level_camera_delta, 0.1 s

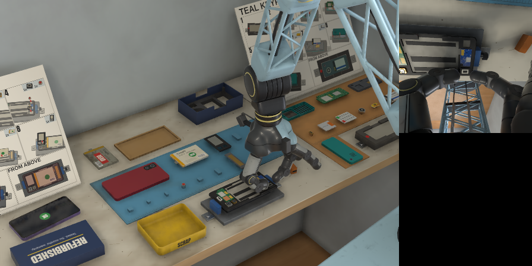R 183 979 1239, 10 99 -2, 80 -7 59, 16, tips 0 -22 158, 30 118 163, 0 18 160, -30 120 160. Camera 1872, 1 56 83, 100 -1 0

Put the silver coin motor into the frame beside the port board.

R490490501500500500501t500501501i500505496m500501500r500503498
